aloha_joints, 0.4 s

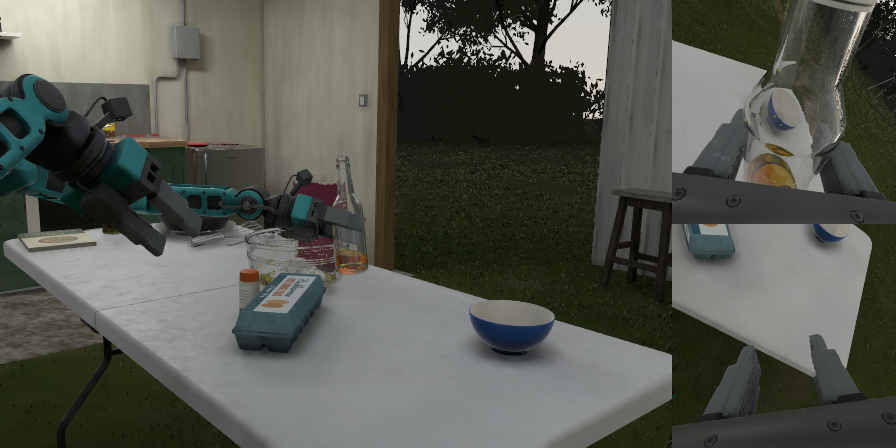R joints 82 27 -68 123 -120 77 7, 429 39 280, 50 53 -68, 86 -21 47, 48. L joints 24 70 -24 83 -108 12 32, 610 515 198, 97 -2 -22, 10 -85 52, 64. Torso joints 125. Camera 713 -702 434, -12 98 -18, 99 12 1
[0.420, 1.215, -0.421, 1.443, -1.893, 0.207, 0.558, 0.68, 1.435, 0.477, -1.180, 2.140, -2.091, 1.336, 0.114, 0.52, 0.125]

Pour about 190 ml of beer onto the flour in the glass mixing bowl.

[0.555, 1.123, -0.488, 1.417, -1.392, 0.342, -0.261, 0.58, 1.435, 0.478, -1.179, 2.141, -2.090, 1.336, 0.114, 0.52, 0.125]
